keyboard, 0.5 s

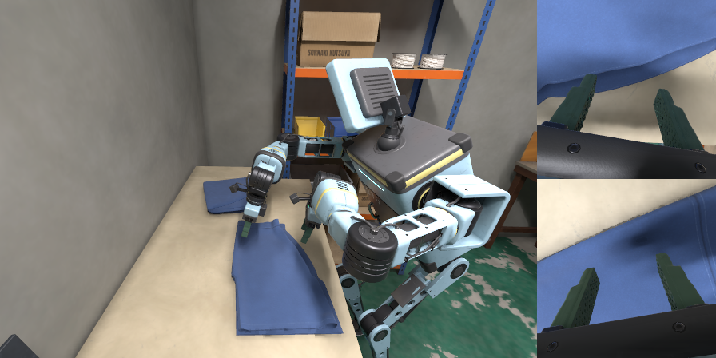R -70 581 762, -25 97 3, 14 0 99, 59. L 135 580 733, -26 97 4, 13 0 99, 60. Base. Camera 676, 1 45 89, 100 -1 0

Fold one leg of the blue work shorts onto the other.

B 37 33 8.1
